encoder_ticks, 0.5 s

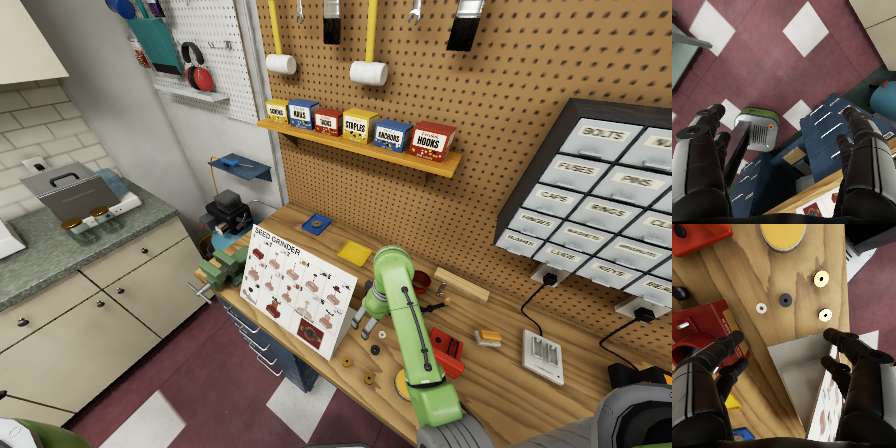R joints -11 -36 82 71 66 -152 -54, 421 -124 164, 4 4 -100, -63 78 1, 89, tips 18 -53 147, 18 52 147, -18 53 147, -18 -53 147. L joints 78 7 83 25 114 155 -136, 180 668 251, 0 0 -100, 99 15 0, 126, tips 18 74 147, 18 -74 147, -18 -74 147, -18 74 147. Torso joints 829. Base. Head -2 42. Camera 116 -1 803, 75 -3 -66, -4 -100 0
1928,1639,2984,2851,2799,315,1437,89,18,-53,147,18,52,147,-18,53,147,-18,-53,147,2938,2127,2994,2337,3343,3814,506,126,18,74,147,18,-74,147,-18,-74,147,-18,74,147,829,0,0,2048,2021,2521

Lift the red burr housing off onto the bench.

2095,1751,2960,2862,2809,401,1371,85,18,-51,147,18,51,147,-18,51,146,-18,-52,147,2938,2128,2994,2337,3343,3813,506,126,18,74,147,18,-74,147,-18,-74,147,-18,74,147,829,0,0,2048,2021,2521
